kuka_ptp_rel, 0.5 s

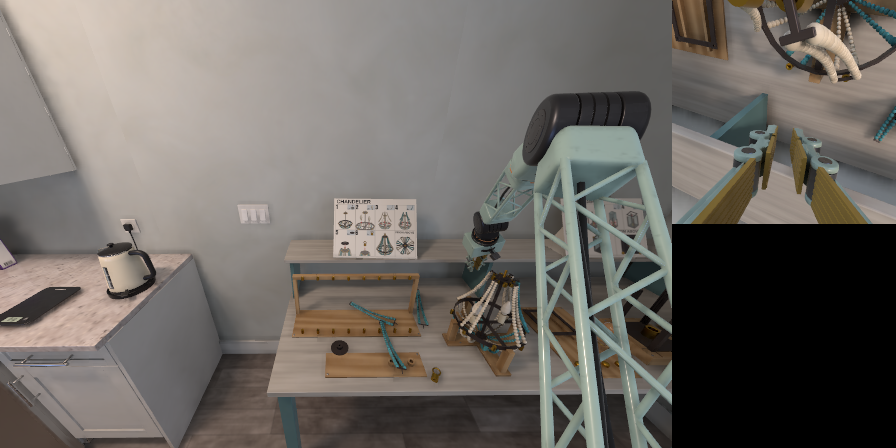R joints 25 46 91 -21 15 -8, 943 -454 279, 40 -28 -87, 3 95 -30, 19. Torso joints 192. Base. Camera 72 209 907, 91 -1 -42, -1 -100 0

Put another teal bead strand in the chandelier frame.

PTP_REL {A1 -3.08, A2 6.46, A3 -6.14, A4 14.26, A5 18.23, A6 -4.74}
